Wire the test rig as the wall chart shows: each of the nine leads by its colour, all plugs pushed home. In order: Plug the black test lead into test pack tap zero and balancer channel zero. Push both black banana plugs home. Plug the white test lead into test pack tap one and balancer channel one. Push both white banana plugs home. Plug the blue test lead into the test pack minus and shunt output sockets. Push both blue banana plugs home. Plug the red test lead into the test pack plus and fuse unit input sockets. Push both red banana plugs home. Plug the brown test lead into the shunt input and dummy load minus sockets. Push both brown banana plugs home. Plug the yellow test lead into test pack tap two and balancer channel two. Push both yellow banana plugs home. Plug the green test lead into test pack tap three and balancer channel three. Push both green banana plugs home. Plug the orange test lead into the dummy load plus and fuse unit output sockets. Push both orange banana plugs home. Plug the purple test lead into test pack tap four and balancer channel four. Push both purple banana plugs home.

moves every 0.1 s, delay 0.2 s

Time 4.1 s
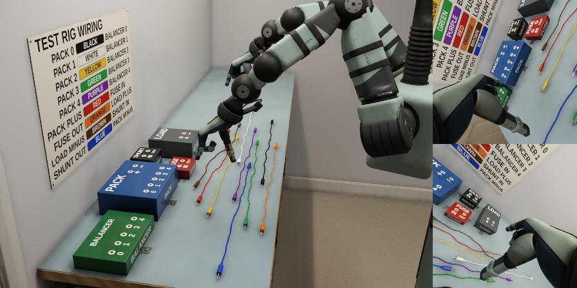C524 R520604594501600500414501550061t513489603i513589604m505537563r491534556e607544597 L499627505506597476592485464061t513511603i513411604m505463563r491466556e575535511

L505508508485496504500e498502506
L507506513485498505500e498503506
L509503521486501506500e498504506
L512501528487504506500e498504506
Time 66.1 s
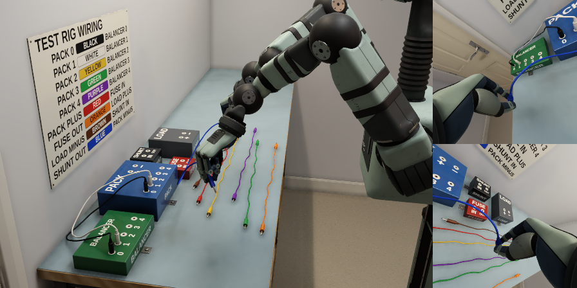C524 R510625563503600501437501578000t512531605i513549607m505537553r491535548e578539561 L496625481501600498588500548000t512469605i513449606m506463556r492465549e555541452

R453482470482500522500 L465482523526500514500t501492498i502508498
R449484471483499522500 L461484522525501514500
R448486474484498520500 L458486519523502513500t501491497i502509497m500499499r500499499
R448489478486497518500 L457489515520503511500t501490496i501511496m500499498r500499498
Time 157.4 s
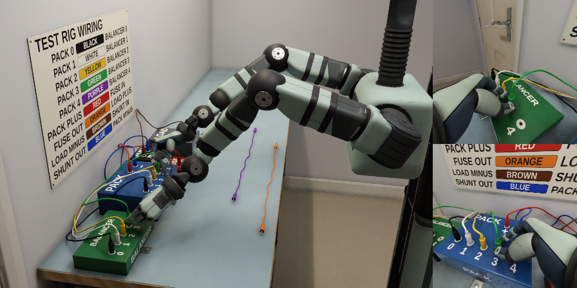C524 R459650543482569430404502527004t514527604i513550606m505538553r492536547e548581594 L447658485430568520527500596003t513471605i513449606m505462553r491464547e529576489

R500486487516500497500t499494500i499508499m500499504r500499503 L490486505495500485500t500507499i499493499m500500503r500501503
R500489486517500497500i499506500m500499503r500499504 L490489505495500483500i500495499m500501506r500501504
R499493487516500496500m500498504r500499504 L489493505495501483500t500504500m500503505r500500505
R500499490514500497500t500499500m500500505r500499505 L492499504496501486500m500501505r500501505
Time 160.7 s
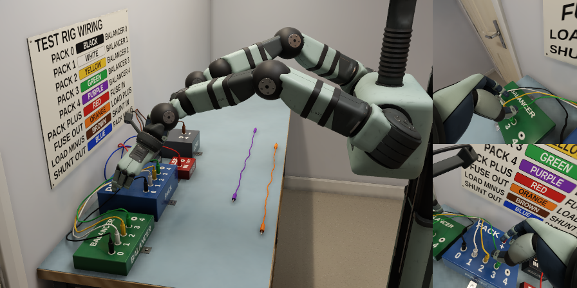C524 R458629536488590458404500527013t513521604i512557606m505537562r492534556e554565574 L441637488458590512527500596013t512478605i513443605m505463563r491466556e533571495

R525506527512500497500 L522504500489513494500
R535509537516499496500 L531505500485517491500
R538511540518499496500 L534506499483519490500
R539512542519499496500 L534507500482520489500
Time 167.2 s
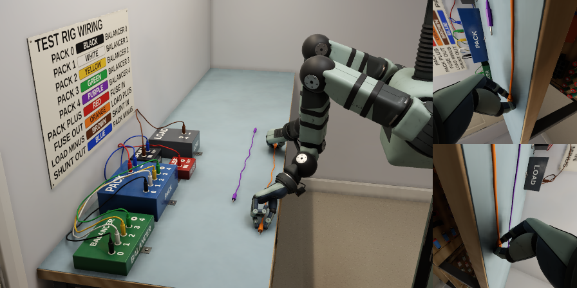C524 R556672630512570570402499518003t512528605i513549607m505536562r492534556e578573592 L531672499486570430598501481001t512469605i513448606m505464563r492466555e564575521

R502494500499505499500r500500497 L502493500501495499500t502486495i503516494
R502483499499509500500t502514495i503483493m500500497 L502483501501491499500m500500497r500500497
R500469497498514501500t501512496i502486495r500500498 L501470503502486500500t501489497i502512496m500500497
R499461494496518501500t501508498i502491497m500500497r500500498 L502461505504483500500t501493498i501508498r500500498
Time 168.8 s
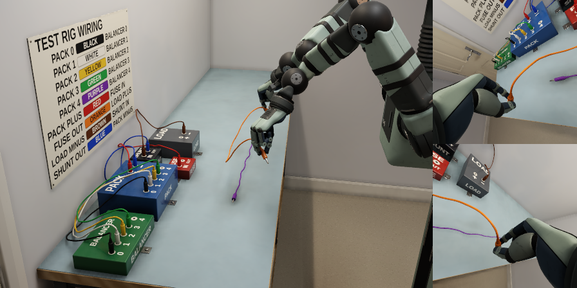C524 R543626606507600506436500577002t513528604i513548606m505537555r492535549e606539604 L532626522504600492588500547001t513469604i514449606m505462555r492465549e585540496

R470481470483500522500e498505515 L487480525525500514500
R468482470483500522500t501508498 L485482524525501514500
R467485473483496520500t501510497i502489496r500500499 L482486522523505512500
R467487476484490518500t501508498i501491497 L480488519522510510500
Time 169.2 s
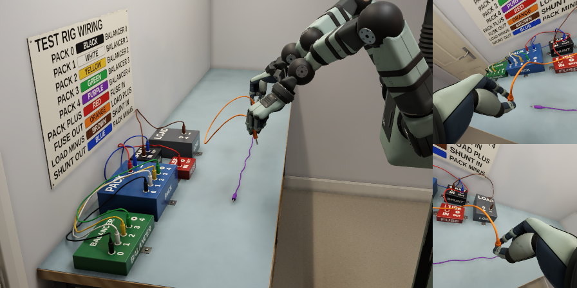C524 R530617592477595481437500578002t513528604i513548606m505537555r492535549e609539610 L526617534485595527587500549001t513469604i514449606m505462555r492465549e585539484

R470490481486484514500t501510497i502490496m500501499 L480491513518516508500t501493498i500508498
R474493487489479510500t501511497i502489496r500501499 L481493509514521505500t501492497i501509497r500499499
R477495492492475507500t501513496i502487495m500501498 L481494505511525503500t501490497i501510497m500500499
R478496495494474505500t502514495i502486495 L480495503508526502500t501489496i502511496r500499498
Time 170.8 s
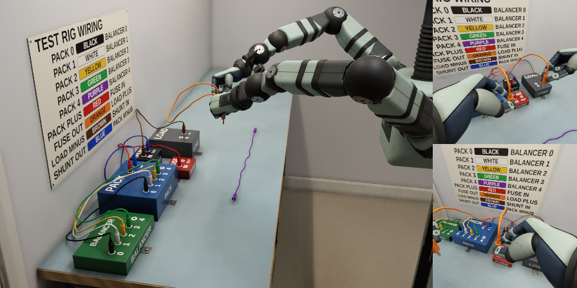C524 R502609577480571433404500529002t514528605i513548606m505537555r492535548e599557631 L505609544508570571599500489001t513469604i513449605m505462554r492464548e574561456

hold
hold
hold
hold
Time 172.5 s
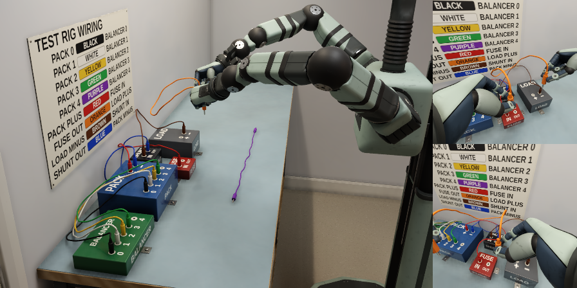C524 R486610601481571432404501528002t512529605i513548607m505537555r492535549e584557654 L490610568508570571599499490001t513469604i513449605m505462554r492464548e559561479

B514485500
hold
hold
hold
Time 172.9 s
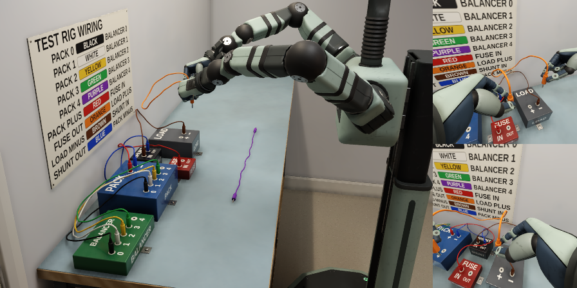C524 R477610614481571432404501528002t512529605i513548607m505537555r492535549e575557668 L481610581508570571599500490001t513469604i513449605m505462555r492465549e551560492

hold
R498502503500500500500
hold
R501500501
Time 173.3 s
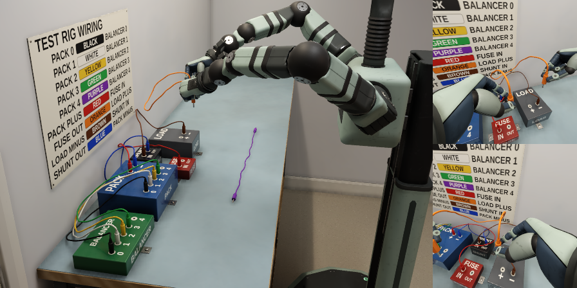C524 R479609612480571433404500528002t512529605i513548607m505537555r492535549e575557667 L482609579507570571599500490001t513469604i513449605m505462555r492465549e551560492

hold
hold
hold
hold
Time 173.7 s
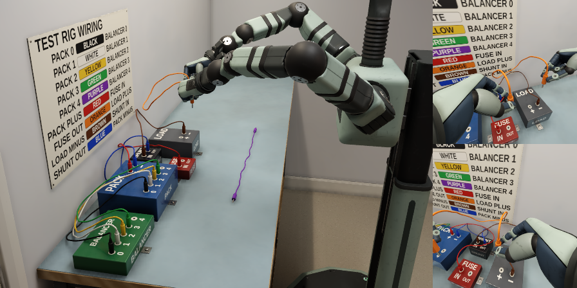C524 R478609613480571433404500528002t512529605i513548607m505537555r492535549e575557667 L482609580507570571599500490001t513469604i513449605m505462555r492465549e551561492

hold
hold
Rt502507498
hold
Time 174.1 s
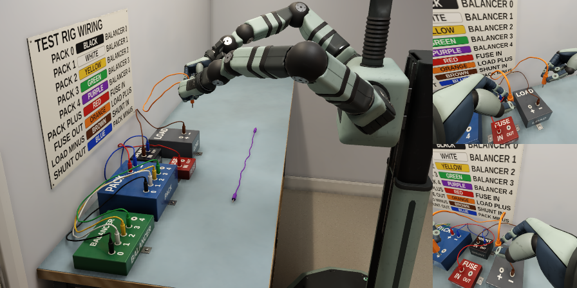C524 R478609613480571433404500528002t512529605i513548607m505537555r492535549e575557667 L482609580507570571599500490001t513469604i513449605m505462555r492465549e551561492

hold
hold
hold
R493506502501487502500 L492508502500513501500
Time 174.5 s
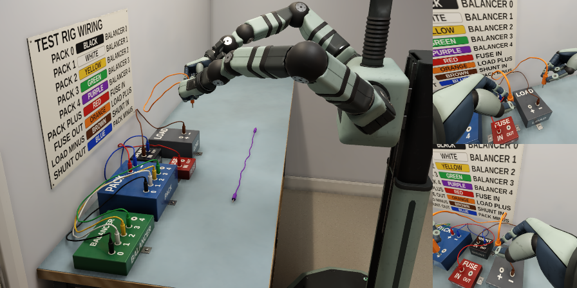C524 R478609613480571433404500528002t513528605i513548607m505537555r492535549e575557667 L482609580507570571599500490001t513469604i513449605m505462555r492465549e551561492

R486513504502475503500 L484517505499525502500
R482524506503471503500t500508498i502490497 L479530505499530502500t499493498i501507498
R484530504503473503500i502491497 L482537505499527502500
R491535502502478503500 L489544503499522501500
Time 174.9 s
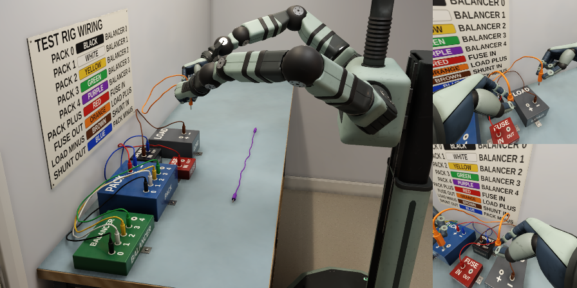C524 R476612613491572431401498511002t514528605i513548607m505537555r492535549e571562668 L479612581518571568596501473001t513469604i513449605m505462555r492465549e546565494

R496536501501484503500i501492497 L495546502500516501500
R499535501501491502500 L498545501500509501500t501494498
R499532501500496501500 L499541501
R500528500 L499536501
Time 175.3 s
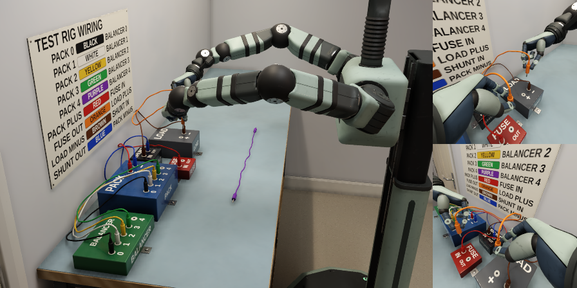C524 R471626615510574433402494479002t513528605i514548606m505537555r492535549e561577664 L473630582538572558583502444001t512469604i513449605m505462555r492465549e536578503

R501524499 L500531500
R501519500 L501525500
R502515500 L501519500
R502507500 L501510500
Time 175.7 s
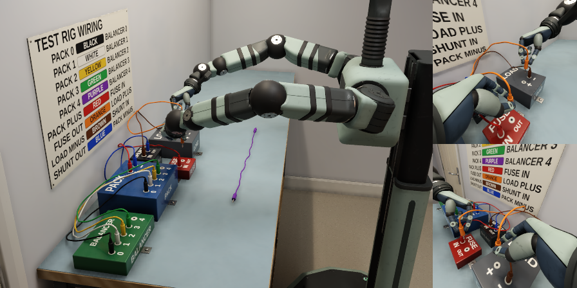C524 R470639615512574434403494475002t513528605i513548606m505537555r492535549e557587663 L472647582540572557581502441001t512469604i513449605m505462555r492465549e532589507

R502503500
hold
hold
hold
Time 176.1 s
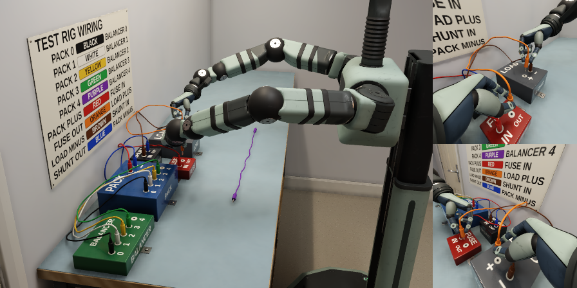C524 R470643615512574434403494476002t513528605i513548606m505537555r492535549e557589663 L472651582539572557581502441001t512469604i513449605m505462555r492465549e532590507

hold
R502498500
hold
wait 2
R501504501500500498500 L501505502499500499500
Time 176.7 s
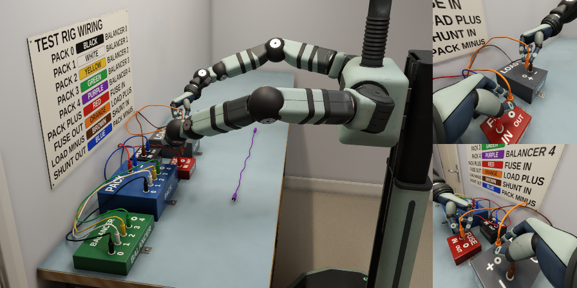C524 R470642615512574434403494476002t513528605i513548606m505537555r492535549e557588663 L472651582539572557581502442001t512469604i513449605m505462555r492465549e532590507

R499508501500500497500 L501509503497501499500
R499509500500500497500 L500510504497501499500
R500506500 L500507503498500499500
R501505500 L501506501
R501505500 L502505500499500500500
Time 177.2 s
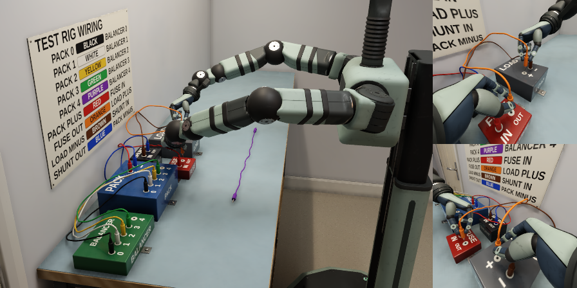C524 R469645615514573434403497476002t513528605i513548606m505537555r492535549e556591662 L472654583541573555581499441001t512469604i513449605m505462555r492465549e531592510

R502506500 L502506500
R502505500t500507498i501491497 L502505500
R502503500 L502503500
hold
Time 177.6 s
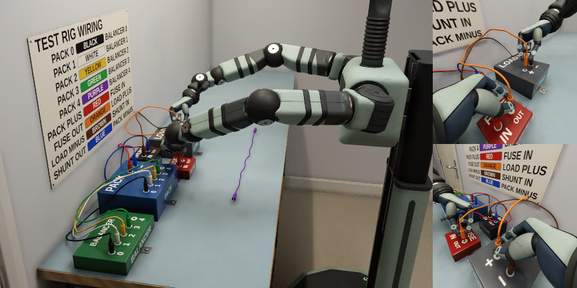C524 R469648615515573434403497476002t513528605i513548606m505537555r492535549e555593661 L472657583541574554581498441001t512469604i513449605m505462555r492465549e531593511

R502500500
hold
hold
hold
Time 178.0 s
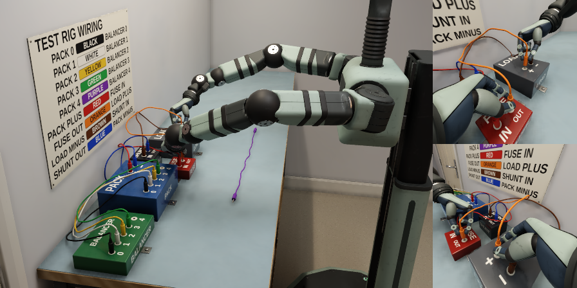C524 R469649615514573434403497476002t513528605i513548606m505537555r492535549e555594661 L472658583541574554581498441001t512469604i513449605m505462555r492465549e531594511

L501500499
hold
R502501500 L501501499
R502502500 L501502499
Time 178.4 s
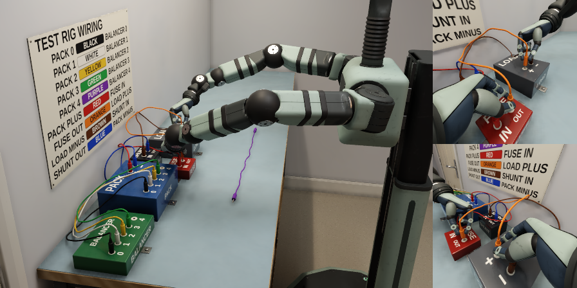C524 R469649615515573434403497476002t513528605i513548606m505537555r492535549e555594661 L472658583541574554581498441001t512469604i513449605m505462555r492465549e531594511

R502503500 L501503500t501493498i501508498
R501504500t501509498i502489497 L501504500t501492498i501509498r500499499
R501505500t501510497i502488496m500500499r500501499 L502505500t501490497i502510497m500500499
R502505500t500512496i502487495 L502505500t501489496i502511496r500499498
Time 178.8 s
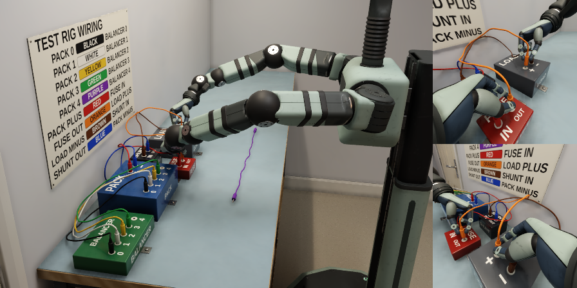C524 R469649615514573434403497476002t513528605i513548606m505537555r492535549e555594661 L472658583541574554581498441001t513469604i513449605m505462555r492465549e531594511

R502504500t500514495i502485494m500501498 L502505500t501488496i502513496m500500498
Rt501515495i503484494r500500499 Lt500486495i501514495
Rt501516495
hold
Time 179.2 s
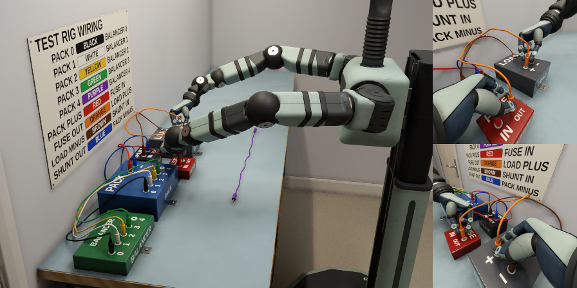C524 R469650615514573433403497476002t513528605i513547606m505537554r492536548e555595661 L472659583541574554581499441000t514469604i514450605m505462554r492464548e531595511

Rt501515495i501483493
hold
hold
L503505499
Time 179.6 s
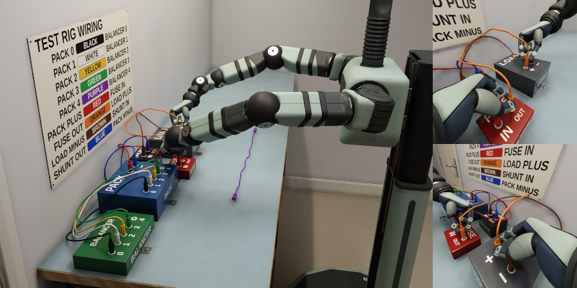C524 R469650615514573434403497476001t513529605i520547607m505538553r492536547e555595661 L472659583541574554581499441000t514469604i513450605m505462553r492464547e530595511

hold
hold
hold
L504505499
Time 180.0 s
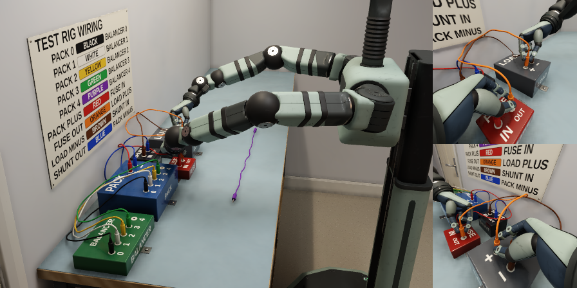C524 R469650616515573434403497476000t513529604i523546606m505538553r492536547e555595661 L472659583541574554581499441000t514469604i513450605m505462553r492464547e530595511

L504505498
hold
hold
L503505499
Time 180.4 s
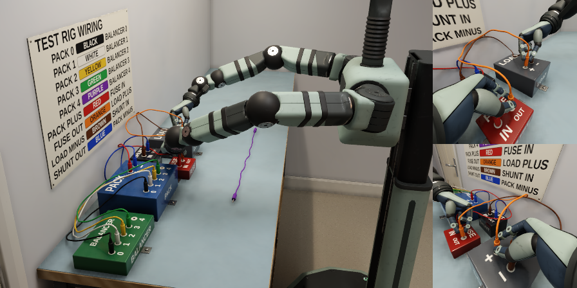C524 R469650616515573434403497476000t513530604i523546606m505538553r492536547e555595661 L472659583541574554581499441000t514469604i513450605m505462553r492464547e531595511

R501500499500500500500i493485494
hold
hold
Rt502514495i501482492
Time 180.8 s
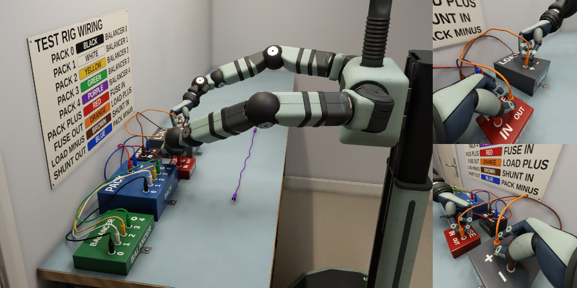C524 R469650615515573434403498476001t512530604i518547607m505538553r492536547e555595661 L472659583541574554581499441000t513469604i513450605m505462553r492464547e531595511

hold
hold
R502501500i503483493 L503502500
R502500500t502512496i502488495m500500501r500500501 L503500500t501490496i502510496m500500501r500501501
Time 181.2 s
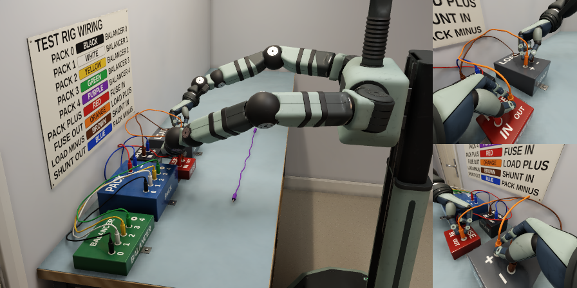C524 R469650615515573434403497476001t511529604i513547606m505538553r492536547e555595661 L472660583541574554581499441000t513469604i513450605m505462553r492464547e531595511

R502499500501500500500t502502499i500499499m500499505r500499504 L503499500499500500500t500500499i501502499m500500503r500501504
R503497498502500500500t501494500i497508499m500500507 L504498501498500501500t500508500i500495500m500500506r500502508
R505493494506500501500t501493500i498510499m500498506r500498506 L506493504496500504500t499510500i499493500m500501508
R506488490509500502500t501493500i499510499m500500506r500499505 L508488507493500506500t500509501i499493500
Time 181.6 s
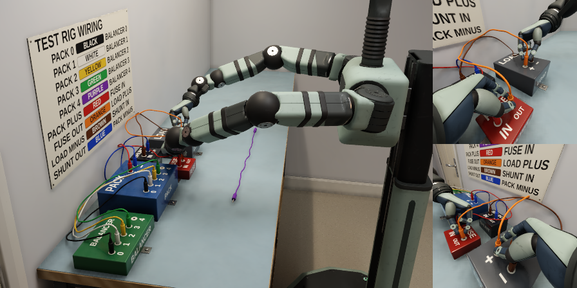C524 R469650615515573434403498476002t512528604i514548606m505538554r492536548e555594661 L472659583541574554581498441001t513469604i513449605m505462554r492465548e531594510

R507487488512500503500t500496500i499505500m500499505 L509486509491500508500t500505500i499496500m500501503
R507490488513500502500t500499500i500501500m500500504r500500502 L510488510489500509500t500501500i500499500m500500502r500500501
R507493489514501502500m500500501 L509491511489500509500i500501500m500500501
R506498490513501502500 L508496510491500508500
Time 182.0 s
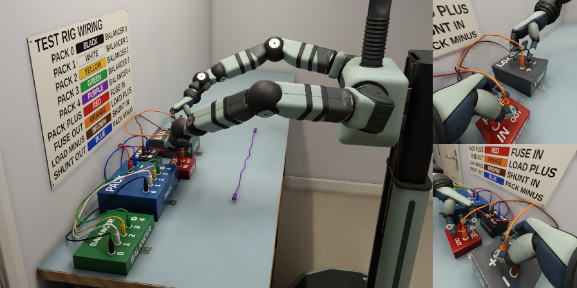C524 R471647612513581443403498475013t513521604i513558605m505537562r492534555e556585659 L474656585535581547581499441013t513479605i513442605m505464561r492466555e532586511

R504506494508500502500 L506505506494500505500
R502514497m500500499 L504513502
R502518498 L502517501e495515503
R502519499500500499500m499500500 L502519500
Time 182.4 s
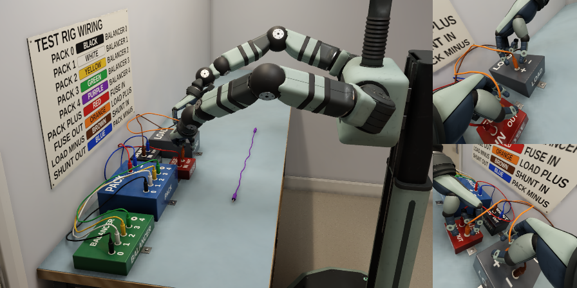C524 R472647609510590457403500476013t513521604i513558605m506537563r492534555e556577653 L477655588526590536581500441013t512479604i513443605m505464562r492466556e533578516

R502517500m499500502 L502517499
R503515501 L502515499
R502513501m500501503 L502515498
Lm499499504
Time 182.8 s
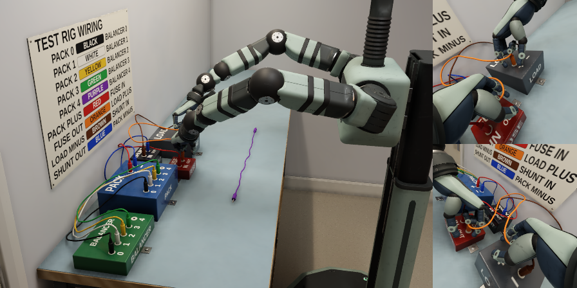C524 R473652608510590458403499475013t513521604i513557605m505536559r492534555e555580653 L477659589524590536581502441012t512479604i513443605m506464559r492466555e532581516

Rm500501504 Lr500501501
hold
R502509501r500500501 L502511498m500499505
R501498502m500501505 L501500498
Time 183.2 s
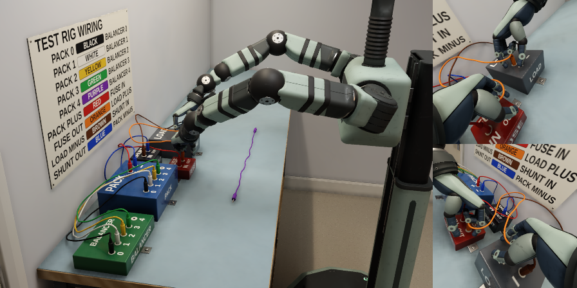C524 R473652608509590458403498475013t513521604i513557605m505536559r492534555e555580652 L477660589523590536581502441012t512479604i513443605m505464559r492466555e532582517

R500484502m500501506 L500486498m500499506r500501501
R500465502 L500467498m499499506r500500501
R502451500m500500504 L502453499m499499505
R504449500m500500499 L504451500m500500501r500499500
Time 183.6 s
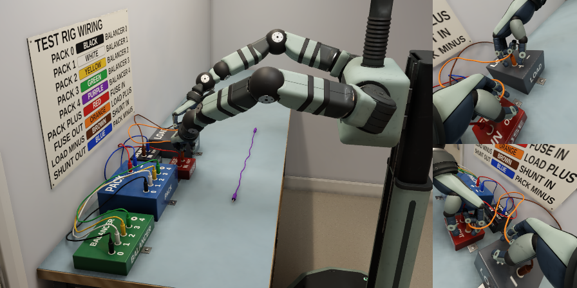C524 R472650609511590458403500475013t513521604i513557605m505537562r492534556e555578652 L477658588525590535581500441013t512479604i513443605m505464562r492467556e532580516

R504458500 L504459500m500500499
R502476500m500500498 L502476500
R500491500m500499498 L500491500m500500498
hold
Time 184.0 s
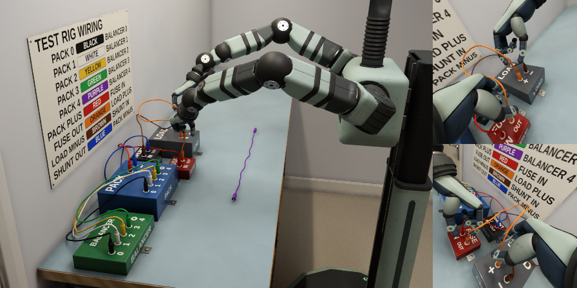C524 R473631609511590458403500476013t513521604i513557605m505537564r492534556e560568653 L477640588526590535581500441013t512479604i513443605m505463565r492466556e537570514

Lm500500498
hold
hold
hold
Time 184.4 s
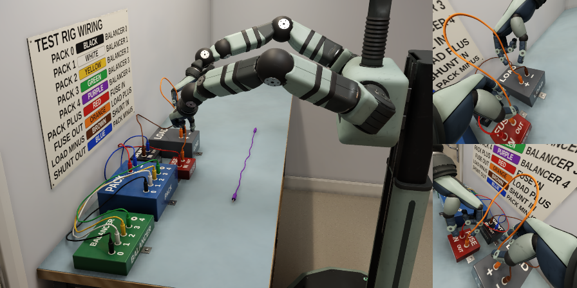C524 R472629609511590457403500476013t513521604i513557605m505536562r492534556e560568652 L477638588526590536581500441013t512479604i513443605m505463563r492466556e537569514

R502500501 L502499500
hold
hold
hold
